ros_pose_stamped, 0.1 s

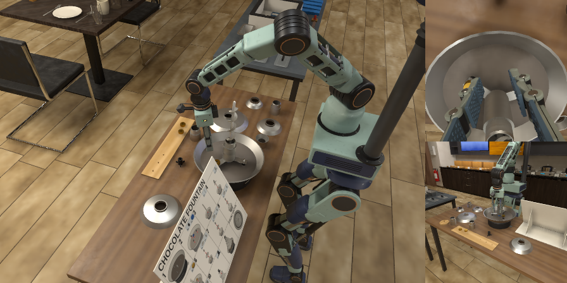R 471 144 875, -14 -7 -99, 44 -90 1, 40. Base. Camera 166 1033 1777, 22 -69 -69, -94 -34 4
pose: {position: {x: 0.4713, y: 0.1443, z: 0.8753}, orientation: {x: 0.972, y: 0.222, z: -0.076, w: 0.020}}
gripper: {position: 0.0404}
base: {forward: 0.0000, left: 0.0000, turn_left: 0.000}

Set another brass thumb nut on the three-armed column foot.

pose: {position: {x: 0.5093, y: 0.1088, z: 0.8843}, orientation: {x: 0.950, y: 0.302, z: -0.074, w: 0.026}}
base: {forward: -0.0002, left: -0.0001, turn_left: 0.000}
